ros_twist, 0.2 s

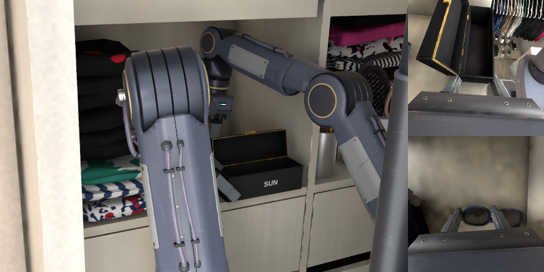R 594 -57 45, 1 14 -99, 100 -6 0, 59. L 424 -19 17, 0 -69 -72, -100 0 0, 56. Camera -461 474 460, 85 -43 -32, -44 -90 3

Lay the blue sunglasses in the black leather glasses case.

right_twist: {linear: {x: 0.002, y: 0.000, z: 0.005}, angular: {x: 0.00, y: 0.00, z: 0.00}}
right_gripper: {position: 0.056}
left_twist: {linear: {x: 0.000, y: 0.000, z: 0.000}, angular: {x: 0.00, y: 0.00, z: 0.00}}
left_gripper: {position: 0.046}
